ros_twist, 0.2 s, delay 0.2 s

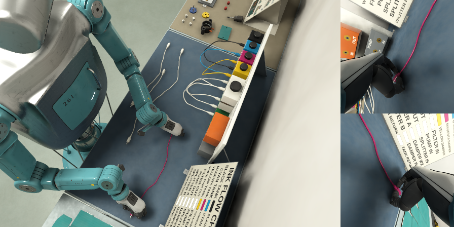R 451 -247 -1, 0 -37 -93, 100 0 0, 3, tips 17 33 107, 18 59 108, 7 43 74. L 453 146 -1, 1 37 -93, -100 0 -1, 3, tips 18 -33 107, 19 -59 108, 6 -43 74. Base. Camera 564 -288 1088, -14 41 -90, 91 42 6

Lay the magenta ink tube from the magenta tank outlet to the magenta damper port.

right_twist: {linear: {x: -0.002, y: 0.004, z: 0.066}, angular: {x: 0.01, y: -0.02, z: 0.09}}
right_gripper: {position: 0.000}
right_thumb: {thumb_x: 0.009, thumb_y: 0.076, thumb_z: -0.048}
right_index: {index_x: 0.015, index_y: -0.069, index_z: -0.044}
right_middle: {middle_x: 0.000, middle_y: 0.000, middle_z: -0.016}
left_twist: {linear: {x: -0.001, y: 0.001, z: 0.076}, angular: {x: 0.02, y: 0.00, z: -0.13}}
left_gripper: {position: 0.000}
left_thumb: {thumb_x: 0.009, thumb_y: -0.076, thumb_z: -0.040}
left_index: {index_x: 0.016, index_y: 0.064, index_z: -0.040}
left_middle: {middle_x: 0.000, middle_y: 0.000, middle_z: -0.016}
cmd_vel: {linear: {x: 0.000, y: 0.000}, angular: {z: 0.00}}
